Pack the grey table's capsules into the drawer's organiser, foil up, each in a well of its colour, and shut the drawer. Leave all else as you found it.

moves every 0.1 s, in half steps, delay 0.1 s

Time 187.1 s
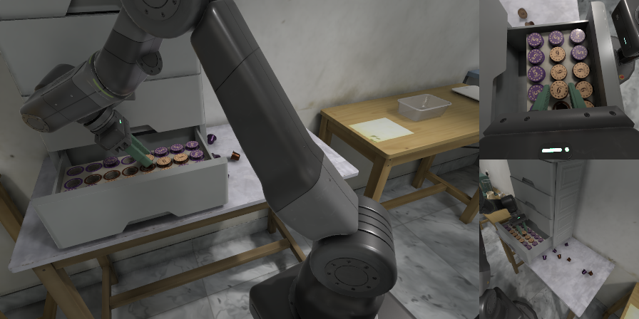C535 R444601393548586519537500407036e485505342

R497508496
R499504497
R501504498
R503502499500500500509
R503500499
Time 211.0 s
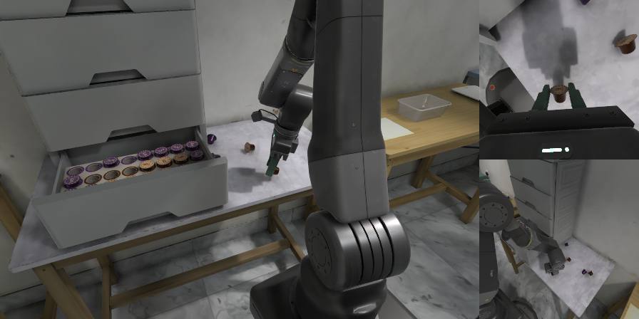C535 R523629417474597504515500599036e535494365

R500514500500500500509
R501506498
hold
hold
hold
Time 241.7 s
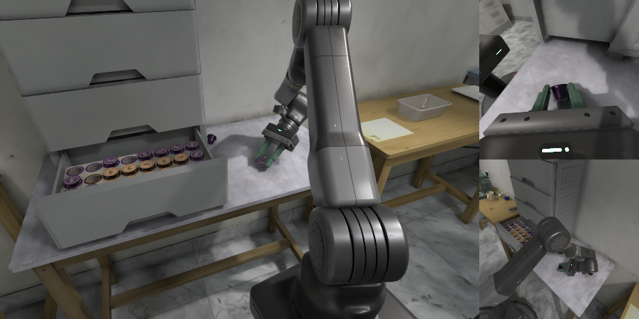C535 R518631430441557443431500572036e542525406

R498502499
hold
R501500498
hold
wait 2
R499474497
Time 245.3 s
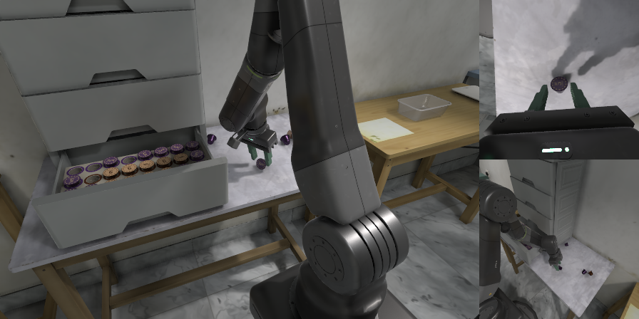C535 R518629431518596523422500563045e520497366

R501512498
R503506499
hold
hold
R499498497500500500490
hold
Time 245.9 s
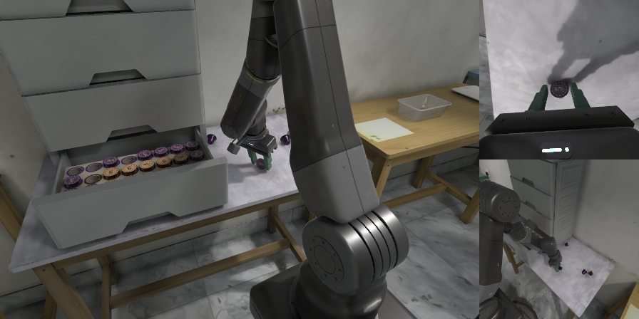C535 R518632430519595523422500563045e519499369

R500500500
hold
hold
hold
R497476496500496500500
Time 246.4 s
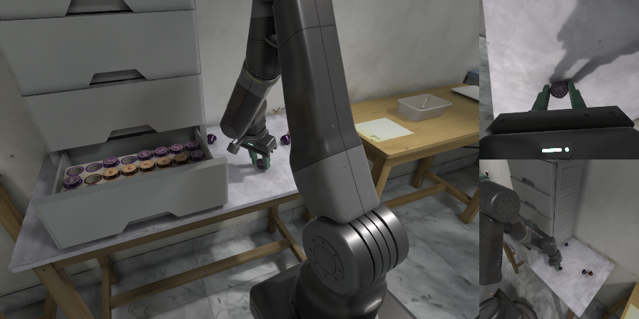C535 R518632430519595523422500563036e518499369

R492450494499490497500
R482430488499472493500
R466424482499454488500
R455426478498440483500
R448432474497432480500
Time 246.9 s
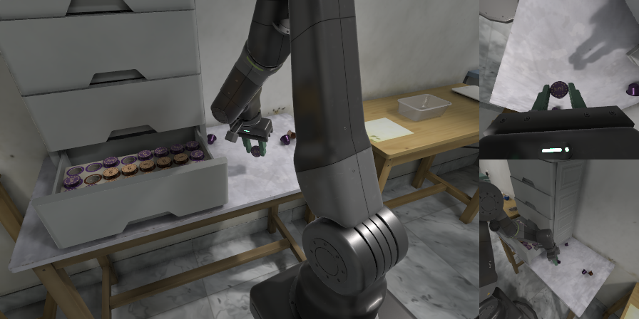C535 R513617428518594528409506540036e522493357

R446436473496428478500
R444438473497428476500
R439444474498430474500
R437450473496430473500
R434458471495430470500
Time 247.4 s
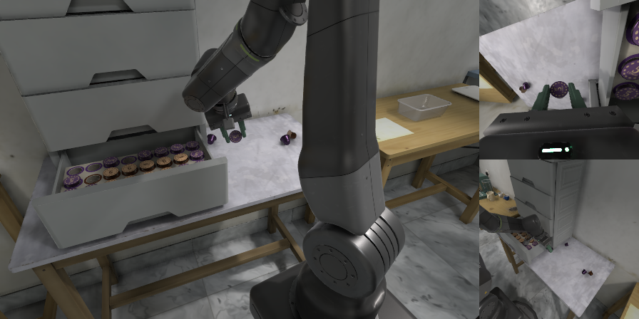C535 R497600421518591537407528475036e525488342

R429466471496430469500
R422474472497432467500
R419482470496434466500
R413488467497434464500
R411492468497434462500
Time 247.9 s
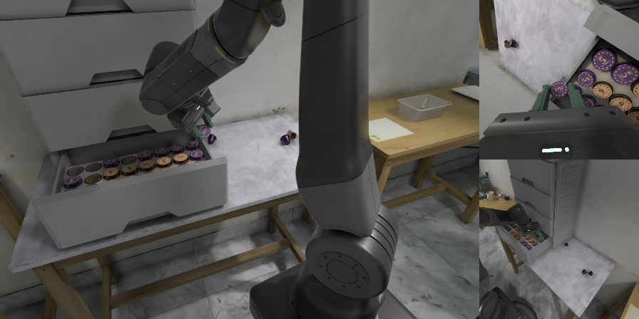C535 R473592412519586547461551423036e518488337

R408494469496436461500
R406496468497436460500
R403498469496438457500
R402498470494440456500
R400500471494440456500
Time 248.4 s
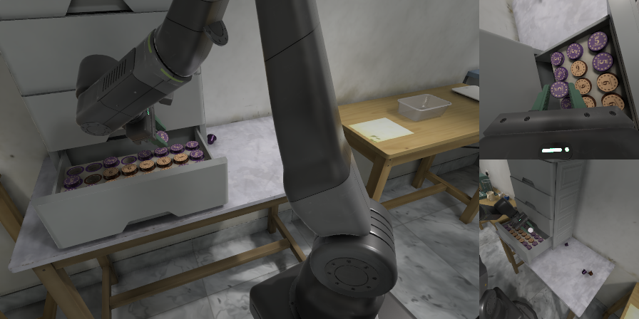C535 R449591404522581555524550417036e505493336

R399500473493440453500
R397500477491442452500
R398502482490444451500
R407506487491450454500
R419512491489458460500
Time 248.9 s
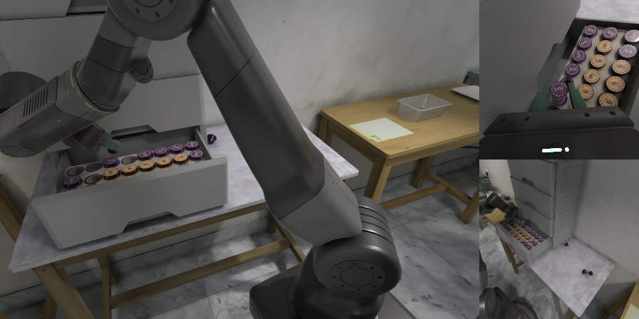C535 R421592397525575561580519444036e484504334

R441520491492472473500
R465526493495482484500
R486518497
hold
R503498499500500500500
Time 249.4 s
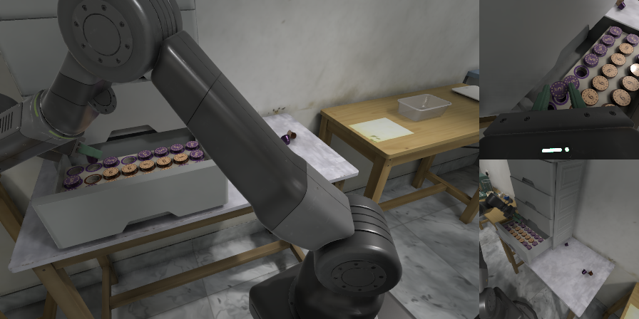C535 R409597396527573563592501460036e471515334

hold
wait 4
R502496501
hold
R504498500
hold
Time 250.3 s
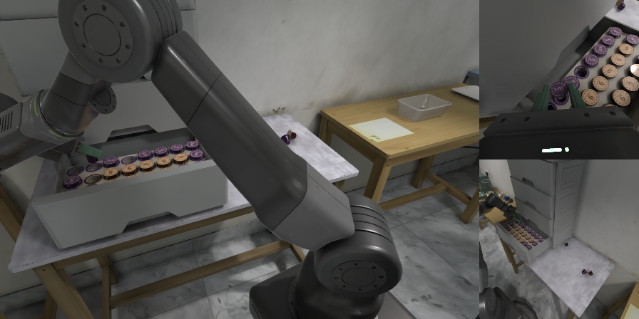C535 R409597396527573562592500460036e471515334

R503498499
R499506497
R498522495500498500500
R499528493
R499522493
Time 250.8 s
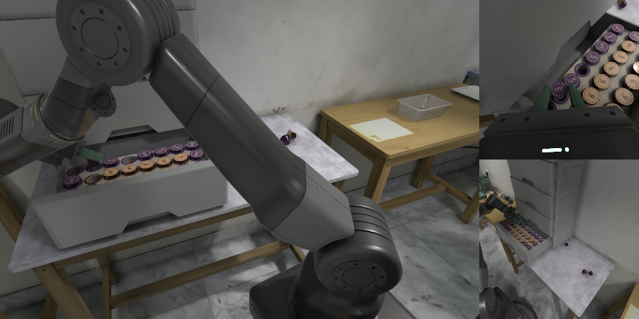C535 R409601395527573563592500461036e470516333

R499512493
R499506493
R501504494
hold
R503500499500500500508
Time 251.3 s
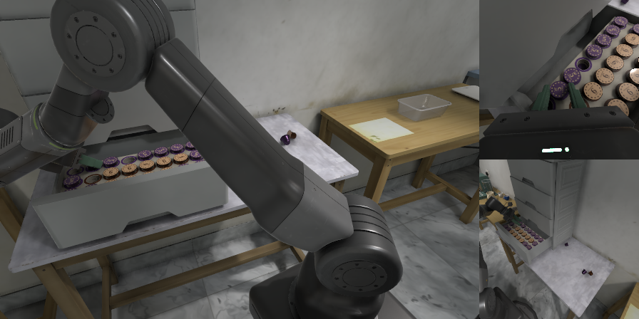C535 R408604394527573563592500461037e469517333

hold
hold
hold
hold
hold
hold
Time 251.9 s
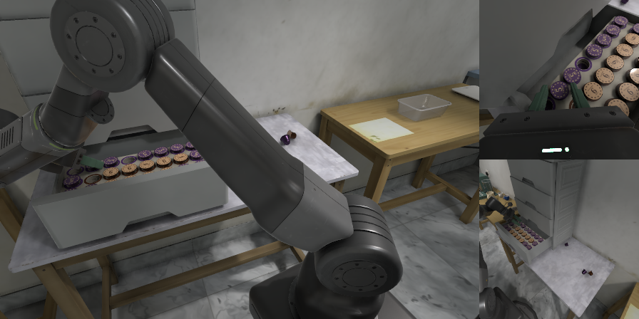C535 R408604394527573563592500461045e469517333

hold
R509478500498500504500
R521456502498502508500
R549448510495504518500
R576456515492506528500
R599468523487510536500
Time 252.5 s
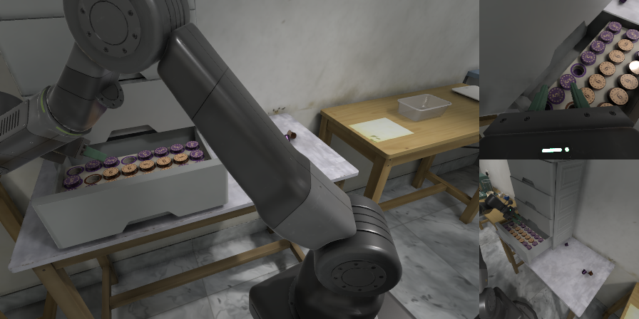C535 R415596396521577560591508459045e482505334

R611480530484512539500
R617488535483514541500
R616492537480514542500
R615494539480514542500
R614496541481516540500
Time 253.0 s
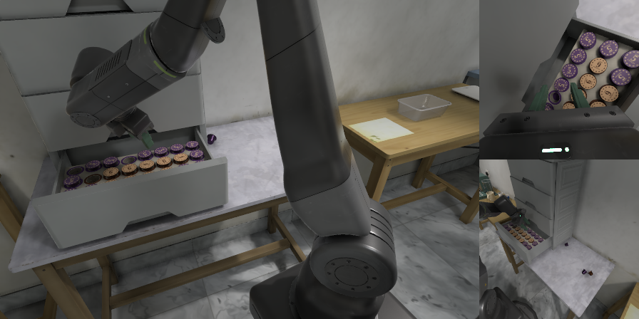C535 R445592405495589546577532445045e515489335

R615500539484518539500
R615504539484518539500
R610510541485520537500
R602516543484520534500
R591524551481520531500
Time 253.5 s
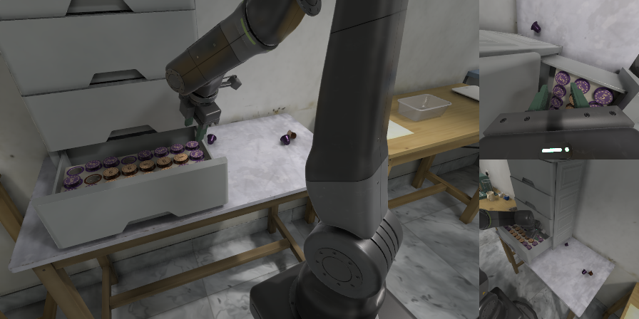C535 R476593416468588535551547428045e534485334

R573530562478520529500
R544538583472520523500
R515546599468520517500
R489552605466518509500
R469550604466514504500
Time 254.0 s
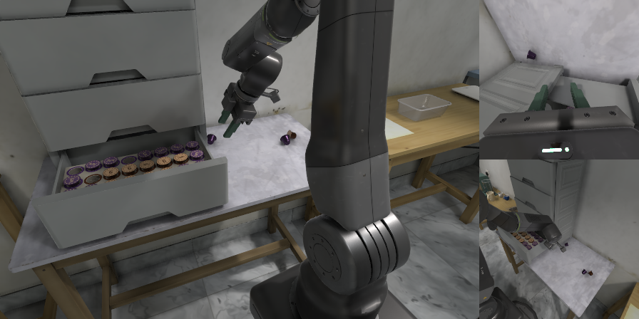C535 R489603438454587520526535410045e529493361

R457548602468514501500
R453546597470514497500
R453542584473512495500
R458540570478510495500
R471536550486508497500
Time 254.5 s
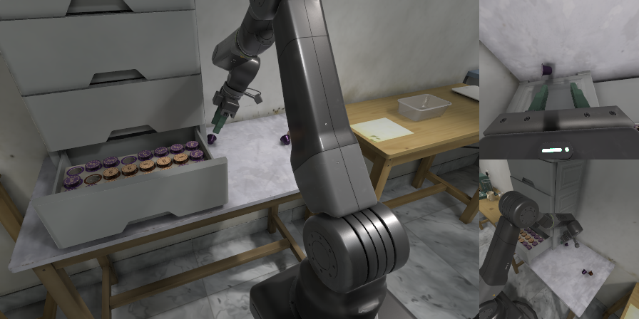C535 R478615462456590501515508402045e519509386

R481532531492506498500
R491518513
R496506503500500500500
R501498498
hold
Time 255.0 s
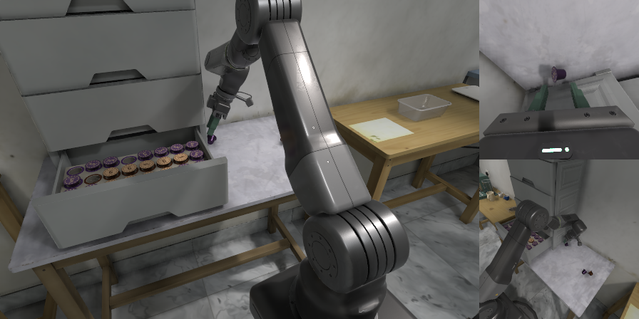C535 R473622470458591495511500401045e515519395

hold
hold
R499498497
hold
R498498499
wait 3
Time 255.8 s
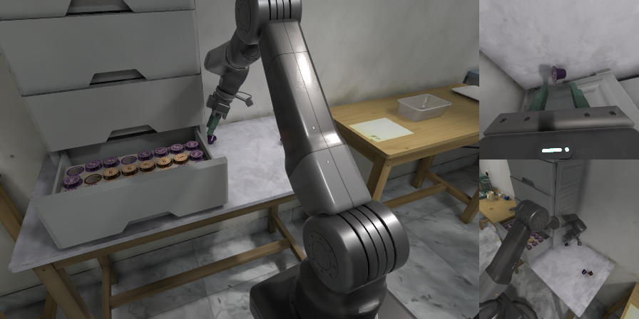C535 R473622470458591495511500401045e515519395

R501518498
R501538498499500502500
R501542498
R501532498
R501524498
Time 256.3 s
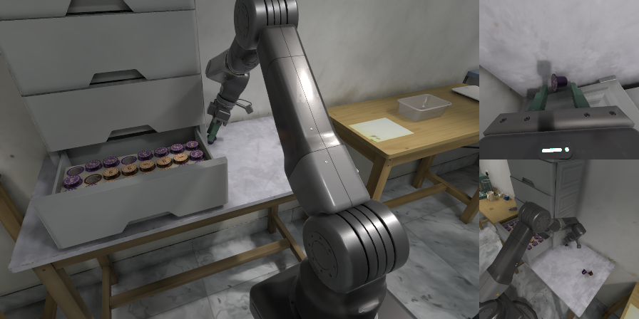C535 R473630470457590495511500401045e514522397

R501516498
hold
R501500498
R501498498500500500497
hold
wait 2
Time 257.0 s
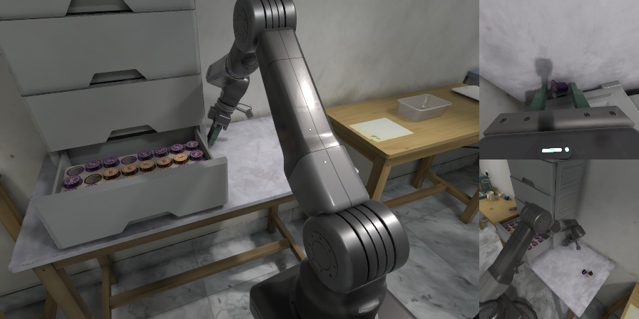C535 R473633470458590495512500401044e514524399

R500498500500500500497
hold
R501500498500500500497
hold
R501498498500500500497
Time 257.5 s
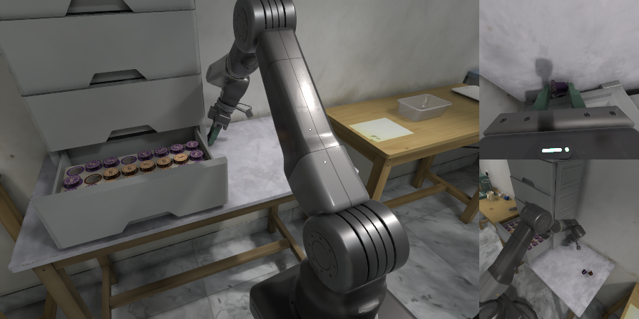C535 R473633470458590495512499401035e514524399

hold
R501498498501500498497
hold
hold
R498500499499500502497
